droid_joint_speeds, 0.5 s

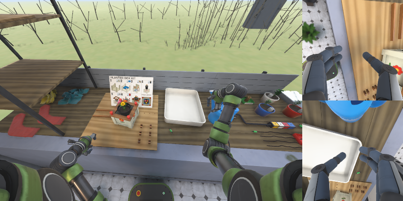R joints 28 33 98 25 -98 150, 610 -455 210, 0 0 -100, -98 -22 0, 32, tips 0 -25 145, 12 24 146, -12 24 147. L joints 47 -23 142 43 -77 118, 371 387 126, 37 18 -91, 90 -30 30, 50, tips 0 34 146, 12 -33 147, -12 -33 146. Torso joints 711. Base. Head 0 46. Camera 115 -5 798, 70 0 -72, 0 -100 0

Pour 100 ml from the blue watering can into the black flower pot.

[0.00, 0.00, -0.01, 0.00, 0.00, 0.00, 0.75, 0.000, 0.000, 0.000, 0.000, 0.000, 0.000, 0.000, 0.000, 0.000, -0.01, 0.00, 0.00, -0.01, 0.00, 0.01, 0.60, 0.000, 0.000, 0.000, 0.000, 0.000, 0.000, 0.000, 0.000, 0.000, 0.000, 0.001, -0.026, -0.109, 0.00, 0.00]
